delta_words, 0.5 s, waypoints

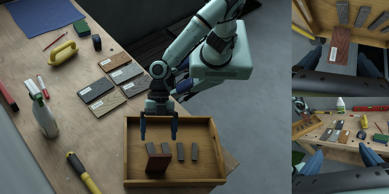R 117 650 1103, -45 48 -76, -87 -3 50, 94. L 118 773 400, 4 64 -76, 100 0 5, 94. Camera 911, 8 81 59, 100 -10 0

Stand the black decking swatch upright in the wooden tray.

R right 0 L left 5 up 6 away 15 ccw 2 tipleft 3 close 14
